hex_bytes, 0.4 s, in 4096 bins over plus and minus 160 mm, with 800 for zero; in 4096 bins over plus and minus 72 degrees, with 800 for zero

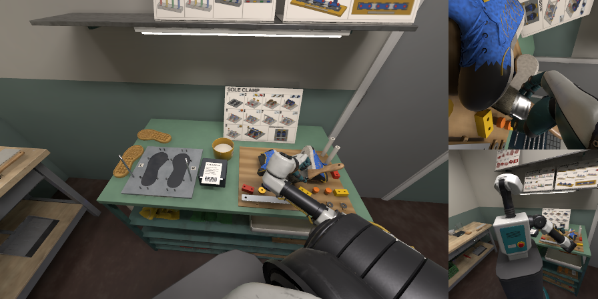R 340 577 421, 68 71 -19, 28 -1 96, 45, tips 15 16 124, 24 76 125, 7 76 125, -10 43 56, -22 41 51. Base. Head -30 45. Camera 670, 0 71 70, 100 0 0

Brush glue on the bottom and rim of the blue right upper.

78B7BB72E800800800B03800800800800800800800800800800800800800800800800800800800800
